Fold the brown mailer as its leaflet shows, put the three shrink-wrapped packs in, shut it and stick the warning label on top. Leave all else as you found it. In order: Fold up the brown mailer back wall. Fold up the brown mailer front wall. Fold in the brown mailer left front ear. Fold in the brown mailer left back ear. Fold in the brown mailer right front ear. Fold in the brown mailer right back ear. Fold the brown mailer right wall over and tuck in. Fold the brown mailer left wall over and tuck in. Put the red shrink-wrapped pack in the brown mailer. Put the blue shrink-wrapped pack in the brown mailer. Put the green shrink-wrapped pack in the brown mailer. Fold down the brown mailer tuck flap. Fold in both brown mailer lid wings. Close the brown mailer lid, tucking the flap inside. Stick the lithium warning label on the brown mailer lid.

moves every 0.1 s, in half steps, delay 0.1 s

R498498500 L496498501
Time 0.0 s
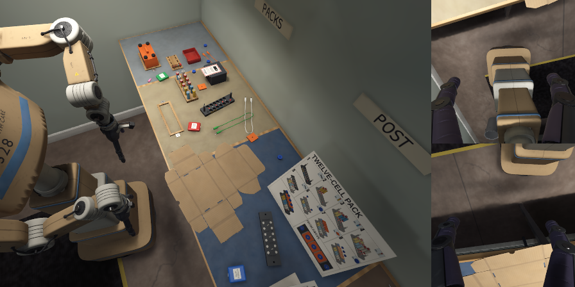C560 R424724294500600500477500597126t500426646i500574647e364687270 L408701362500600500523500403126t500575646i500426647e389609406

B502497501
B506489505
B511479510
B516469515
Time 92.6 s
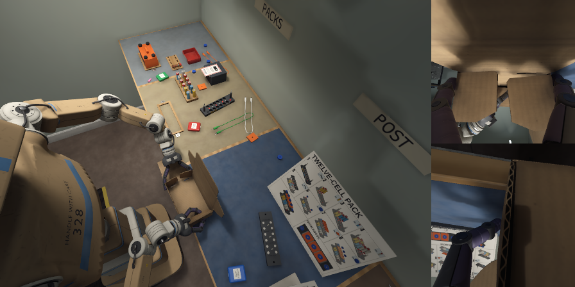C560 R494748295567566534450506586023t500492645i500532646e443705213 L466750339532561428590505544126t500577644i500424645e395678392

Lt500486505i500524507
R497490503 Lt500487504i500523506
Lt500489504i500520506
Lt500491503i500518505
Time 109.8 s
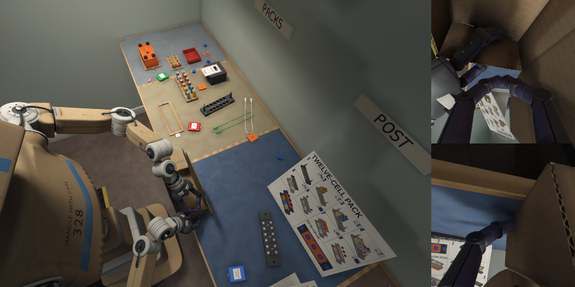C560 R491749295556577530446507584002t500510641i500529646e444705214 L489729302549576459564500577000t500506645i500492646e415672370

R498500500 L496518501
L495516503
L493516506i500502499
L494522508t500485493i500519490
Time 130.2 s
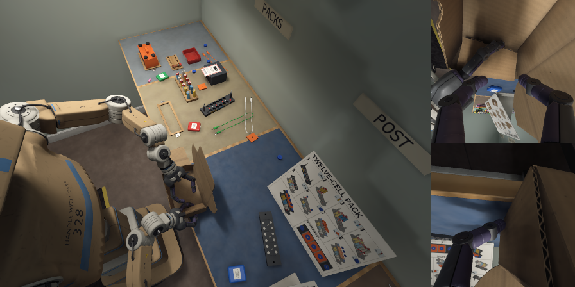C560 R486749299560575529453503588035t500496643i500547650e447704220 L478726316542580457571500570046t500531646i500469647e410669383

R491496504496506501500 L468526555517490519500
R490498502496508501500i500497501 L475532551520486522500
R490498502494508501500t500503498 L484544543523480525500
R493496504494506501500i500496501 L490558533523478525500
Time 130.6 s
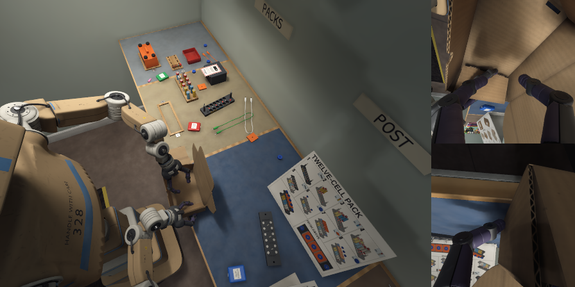C560 R485749300561576524458505591035t500496643i500548650e450702225 L472733329533590471564501576046t500531646i500469647e409667386

R494498501496504501500 L496560517514486517500
R494498499498504500500t500497502i500507498 L498560507506494507500
Rt500502500i500496498 L496546501502498501500
Rt500508496i500484498 L496534499
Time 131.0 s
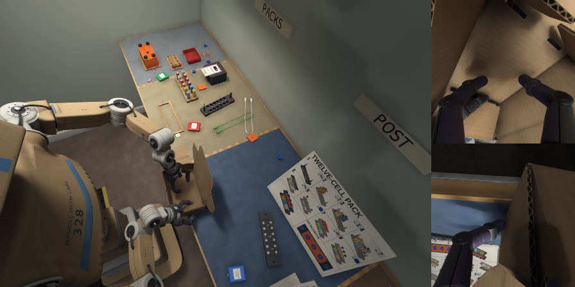C560 R484749300561577521461506592038t500495643i500550650e452700230 L471747333525595482557501582046t500531646i500469647e413669379

R498498499498500499500i500484499 L498522499
Rt500508498i500490499 L498514499
Rt500505500i500496499 L498516499
R498498500t500503500i500500499 Li500501501
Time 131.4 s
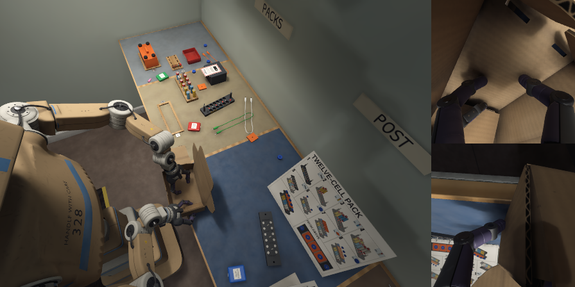C560 R484749300561576520461507592033t500497644i500547648e452700231 L471750333525595482557500582046t500531645i500469646e412671378

Rt500501500i500502499 Lt500495499i500509499
Ri500503499 Lt500489498i500517497
Rt500500501i500503499 Lt500484496i500524494
Ri500503500 Lt500486497i500520495
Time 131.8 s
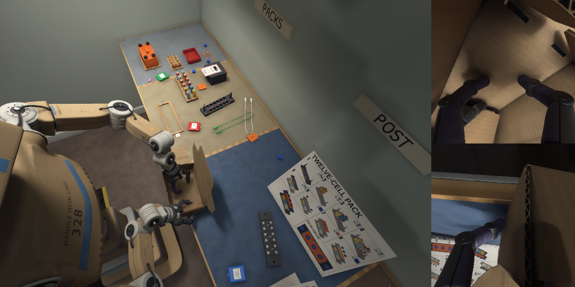C560 R484749300561576520461508592038t500496645i500551647e452700231 L471750333526595483557499582034t500528644i500477644e412671377

Rt500499500 Lt500505503i500487504
Ri500502500 Lt500510504
Ri500502500 Lt500511504
Rt500502500 Lt500510504i500486503
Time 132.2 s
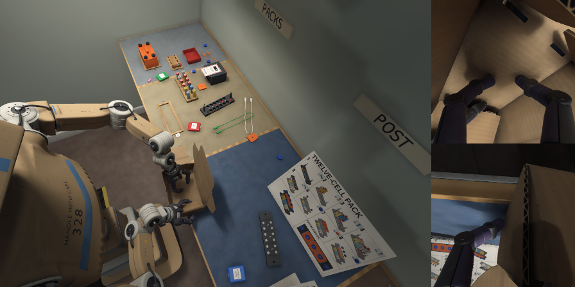C560 R484749301561576520461507592043t500494646i500554647e452700231 L471750333526595483557499582030t500526644i500480644e412671377

Lt500511503i500485503
Rt500501500 Lt500511503i500485503
Rt500502499i500496500 L496514499t500503503i500495503
Rt500511494i500478500 L495506505499502502500t500498502i500501502
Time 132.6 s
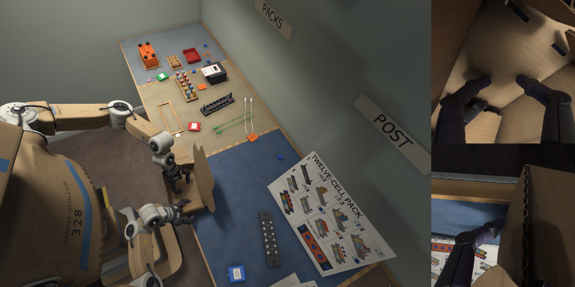C560 R484749300561576520461507592044t500495646i500555647e452700231 L471750333526595483557499582036t500527645i500474645e412671377

Rt500522487i500459495 L493496512499506502500t500497501i500502502
R498496499t500531477i500444485 L495486512498508500500t500495500i500504501
Rt500529478 L497476505496508499500t500494500i500505500
Rt500532478i500447484 L505466488488508493500t500494500i500506500
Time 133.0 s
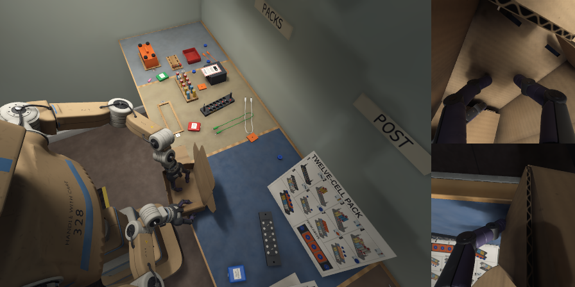C560 R484749301561576520461507592032t500499644i500547647e452700231 L471748334525595481560500580030t500523646i500476647e412670379

Ri500448485 L514464474479508489500t500494500i500506500
Rt500531478 L521472466474508488500t500494500i500506500
L524480463470508489500t500494500i500506500
L524488463467504492500t500494500i500506500
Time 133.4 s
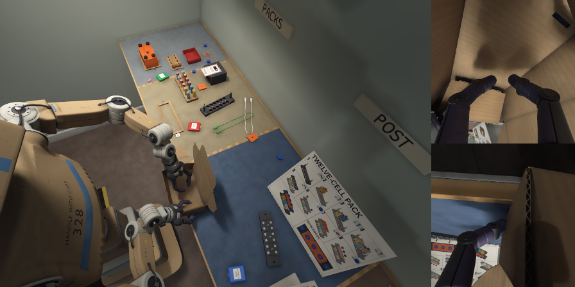C560 R484749300562576520461507592031t500499644i500547646e453699231 L475742329530589465565507576015t500515646i500483647e410670383

L522492464464500494500t500494500i500506500
L522494464462498497500t500494500i500506500
L521496466467496498500t500494500i500506500
Rt500531476 L519498467477498499500i500506500
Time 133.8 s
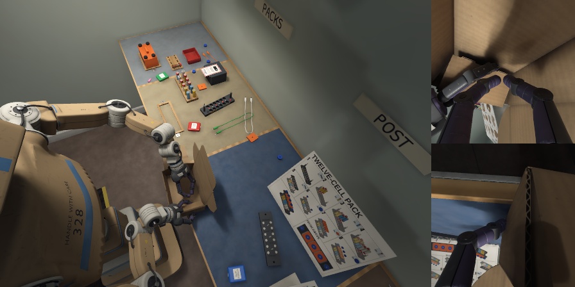C560 R484749300562576520461507592031t500499644i500547646e453699231 L480741320533575443566525571001t500507646i500490647e408674381

L514498472489498498500t500490495i500515493
L510498475t500483491i500526486
L507500478t500490495i500515492
L506500482500500500500t500496498i500508497
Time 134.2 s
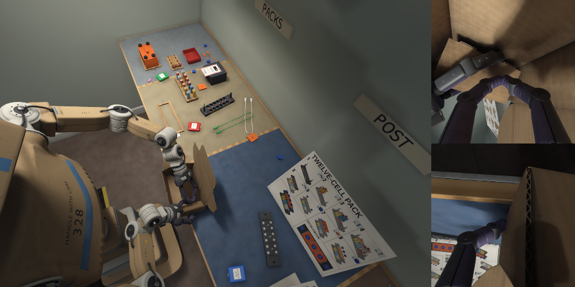C560 R484749300562576520461507592031t500499644i500547646e453699231 L483741315534571438565530570000t500504646i500493647e410676377

L504502483t500498499i500505498
L501502485
L503504485t500498498i500504498
Rt500532475 L504504483
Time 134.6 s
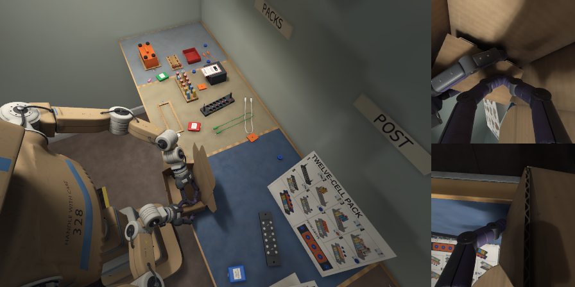C560 R484749300562576520461508592031t500499644i500546646e453699231 L485741312534571438565530570000t500506646i500494646e411676374

L504504483i500503499
Li500502500
hold
L502504489t500497499i500501501
hold
Rt500533474 Lt500498499i500501501
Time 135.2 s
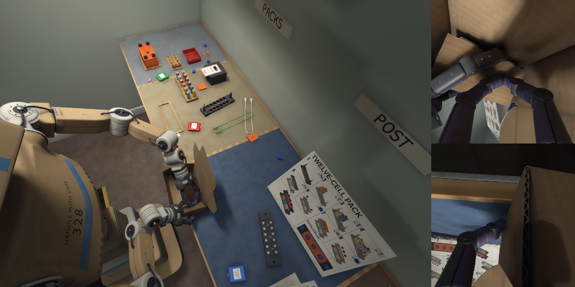C560 R485749300562576520462507592030t500499644i500546646e453699231 L485742311534571438565530570000t500507646i500495644e412676373

L502500489
L501496487i500500501
L503492487
L503488487t500494497i500504499
L501488485t500481490i500522488
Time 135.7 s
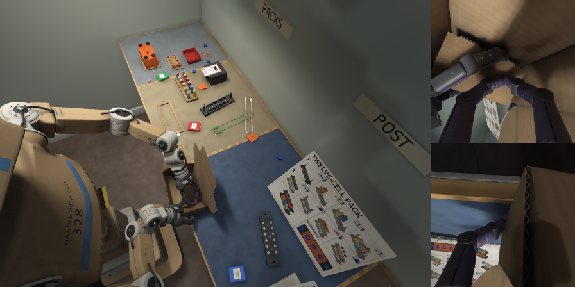C560 R485749300562576520462507592030t500499644i500546646e453699231 L485741311534571438565530570000t500508646i500496644e412675373

L501492485t500470480i500536473
Rt500533473i500448486 L500494484t500467477i500539468
L500494482
L500494482t500500501i500498503
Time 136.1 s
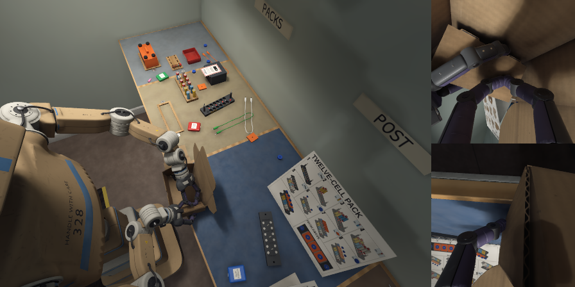C560 R485749300562576520462507592030t500499644i500546646e453699231 L486740310534571439564530571000t500506644i500497643e412675372

hold
Lt500499501
Rt500534472 Lt500491496i500509496
Rt500525483i500462494 Lt500477487i500526483
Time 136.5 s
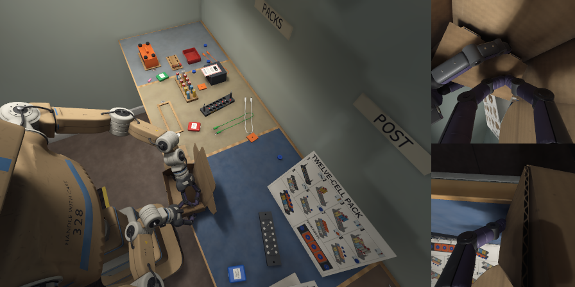C560 R485749300562576520462507592030t500499644i500545647e453699230 L486739309535571439564530571000t500509646i500497644e413675372

Rt500500499i500517500 Lt500467477i500538468
Rt500501500i500526498 Lt500468478
Rt500502499i500533495 Li500538469
Ri500533491
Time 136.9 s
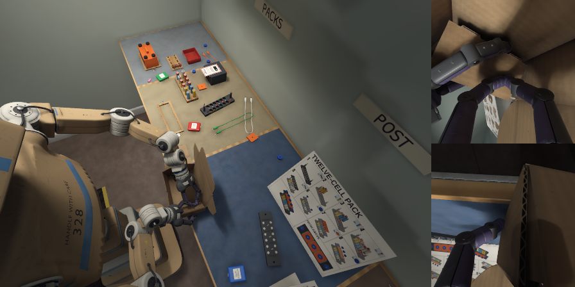C560 R484749300562576520462507592041t500495645i500553648e453699231 L486739309535571439564530571000t500507645i500498643e413675372

Ri500517494
Ri500501499
Ri500495501
hold
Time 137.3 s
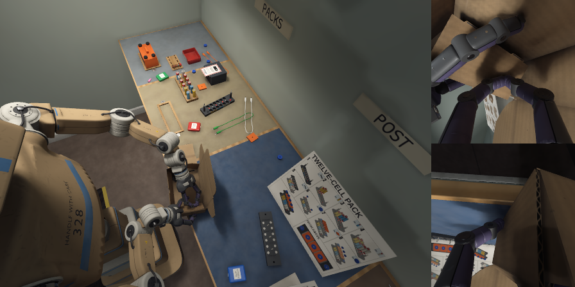C560 R484749300561576520461507592069t500495646i500581641e453699231 L487739308535571438565530570000t500507645i500498643e413675371

hold
R497496503506502501500
R497496503511504503500
R499494502515504504500
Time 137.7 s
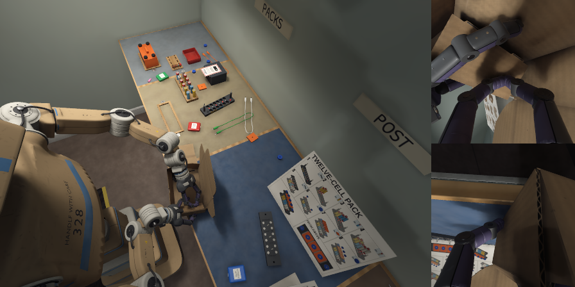C560 R484749300561576520462506592065t500495646i500576642e452700230 L487739308535571438565530570000t500507645i500498643e413675371

R498494500517504504500
R498494500519506504500
R499496502519506504500
R499496502519506504500
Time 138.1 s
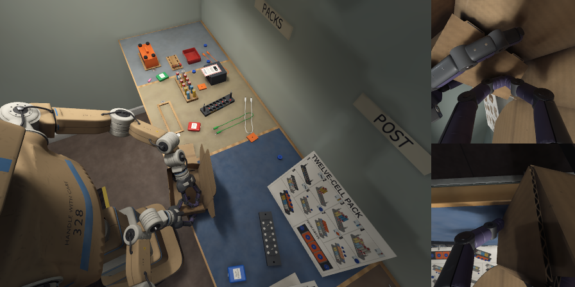C560 R484749300559576527465494594065t500494646i500576642e447704224 L487739308535571438565530570000t500507645i500498643e413675371

R498494500517506502500
R498494500515506503500
R499494502513504501500t500504499
hold
